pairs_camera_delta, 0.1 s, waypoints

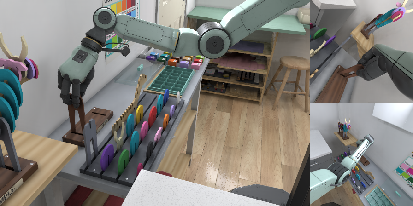R -248 -8 896, -29 81 51, -37 39 -84, 2, tips 20 44 148, 31 63 150, 9 65 150, -14 52 67. Base. Camera 580, 3 -87 -50

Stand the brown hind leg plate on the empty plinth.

position x=-1 y=+11 z=+6 rotation rx=+0.0 ry=+0.0 rz=+0.0 grip=-1 thumb thumb_x=+2 thumb_y=+10 thumb_z=-3 index index_x=-2 index_y=-6 index_z=-2 middle middle_x=-1 middle_y=-4 middle_z=-2 ring ring_x=+0 ring_y=+0 ring_z=+0 | base forward=+1 left=+0 turn_left=+0.0
